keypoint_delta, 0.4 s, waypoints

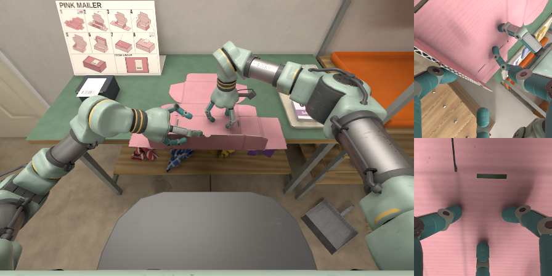R 60 508 487, 0 100 0, -50 0 -87, 57, tips 0 -38 147, 30 18 146, -31 18 146. L -53 430 367, 73 59 34, -11 -39 91, 70, tips 0 43 147, 36 -23 146, -37 -22 147. Base. Head 0 52. Camera 525, 0 79 61, 100 0 0

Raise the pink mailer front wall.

R501512497511499518491499483t500497501i513507502m489507502 L518504544480537487469524494t500500500i495512499m500500500 B500500500
